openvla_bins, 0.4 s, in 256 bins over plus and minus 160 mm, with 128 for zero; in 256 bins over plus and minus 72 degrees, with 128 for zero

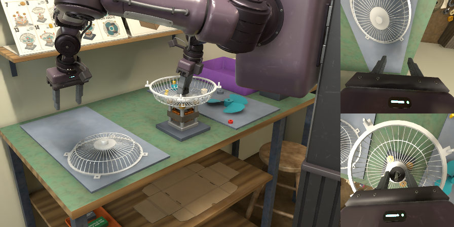R 48 -90 1244, -22 84 50, 46 -36 81, 43. L -315 -35 1052, -18 79 59, -75 27 -60, 60. Base. Camera 589, -1 -91 -41

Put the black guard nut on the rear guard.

128 135 131 128 128 128 76 128 128 128 128 128 128 139 128 128 128
